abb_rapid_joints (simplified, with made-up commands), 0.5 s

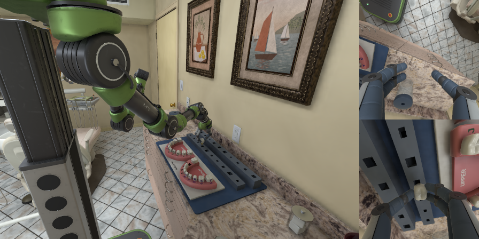R joints -38 39 53 -26 -62 -125, 630 178 95, -1 13 -99, -99 14 3, 18, tips 0 -16 144, 12 19 146, -12 19 147. L joints 47 8 133 -38 -108 -140, 303 555 268, 5 9 -99, -31 95 7, 50, tips 0 34 146, 12 -33 146, -12 -33 146. Torso joints 721. Base. Camera 108 -679 634, 35 86 -37, 93 -38 1
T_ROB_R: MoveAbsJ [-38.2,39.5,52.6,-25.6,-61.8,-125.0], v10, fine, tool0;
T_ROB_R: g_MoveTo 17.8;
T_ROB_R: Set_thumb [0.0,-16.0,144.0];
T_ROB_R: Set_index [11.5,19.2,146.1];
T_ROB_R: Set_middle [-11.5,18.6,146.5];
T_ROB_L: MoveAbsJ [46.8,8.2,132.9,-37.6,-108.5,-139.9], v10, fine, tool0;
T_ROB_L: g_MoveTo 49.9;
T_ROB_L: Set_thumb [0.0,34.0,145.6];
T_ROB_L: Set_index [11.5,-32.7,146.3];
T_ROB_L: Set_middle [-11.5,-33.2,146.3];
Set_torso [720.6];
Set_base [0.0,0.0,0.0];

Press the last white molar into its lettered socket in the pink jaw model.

T_ROB_R: MoveAbsJ [-31.9,26.0,76.0,-13.0,-75.3,-92.3], v200, fine, tool0;
T_ROB_R: g_MoveTo 3.0;
T_ROB_R: Set_thumb [0.0,6.1,132.8];
T_ROB_R: Set_index [11.5,-1.9,138.1];
T_ROB_R: Set_middle [-11.5,-3.4,137.9];
T_ROB_L: MoveAbsJ [46.9,8.2,132.8,-37.5,-108.4,-139.9], v10, fine, tool0;
T_ROB_L: g_MoveTo 49.6;
T_ROB_L: Set_thumb [0.0,33.2,144.8];
T_ROB_L: Set_index [11.5,-33.5,146.2];
T_ROB_L: Set_middle [-11.5,-33.4,146.2];
Set_base [0.1,0.1,0.0];
